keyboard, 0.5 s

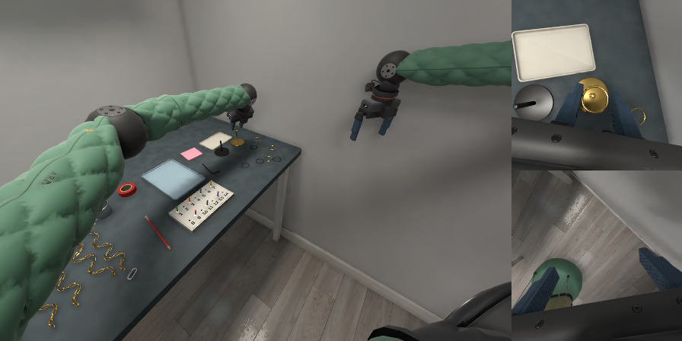R 390 349 621, 0 100 0, 96 0 30, 110. L -95 462 904, -26 87 42, 85 0 53, 37. Camera 559, 0 64 77, 100 0 0

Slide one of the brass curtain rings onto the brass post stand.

L> a1 w3 x7
